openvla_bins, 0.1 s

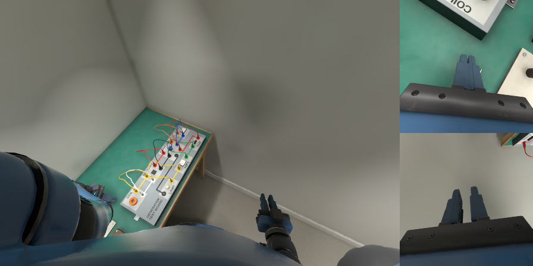R 253 251 611, 14 -43 89, -99 -13 9, 18. L -461 353 853, 60 49 64, -7 82 -57, 2. Base. Camera 919, 0 -57 -82

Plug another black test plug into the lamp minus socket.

128 128 128 128 128 128 50 130 126 129 128 128 128 1 128 128 128
